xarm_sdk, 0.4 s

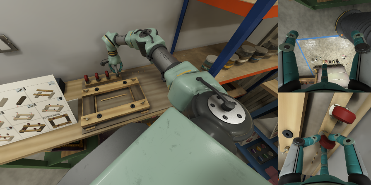R 643 -335 83, 0 0 -100, 86 -50 0, 26, tips 0 -21 146, 19 10 147, -19 9 147. L 347 396 281, 0 0 -100, 0 -100 0, 142, tips 0 82 147, 71 -41 147, -71 -41 147. Base. Head -42 52. Camera 82 -50 604, 45 -42 -79, -68 -74 0
right.set_servo_cartesian([642.8, -334.6, 82.9, -179.9, -0.1, 59.8])
right.set_gripper_position(155)
right.move_thumb(0.0, -20.7, 145.9)
right.move_index(18.6, 9.9, 146.6)
right.move_middle(-18.9, 9.4, 146.5)
left.set_servo_cartesian([347.0, 396.1, 281.1, 179.9, 0.1, 0.0])
left.set_gripper_position(850)
left.move_thumb(0.0, 82.0, 146.6)
left.move_index(71.1, -41.1, 146.5)
left.move_middle(-71.1, -41.0, 146.5)
base.move(0.0, 0.0, 0.0)
head.move(-42.5, 52.0)

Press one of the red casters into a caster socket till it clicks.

right.set_servo_cartesian([642.8, -334.9, 95.4, -179.9, -0.1, 59.8])
right.set_gripper_position(62)
right.move_thumb(0.0, -13.1, 142.9)
right.move_index(5.5, 3.7, 140.8)
right.move_middle(-5.9, 4.4, 140.5)
left.set_servo_cartesian([347.0, 396.0, 281.1, 180.0, 0.1, 0.0])
base.move(-0.2, 0.0, 0.0)
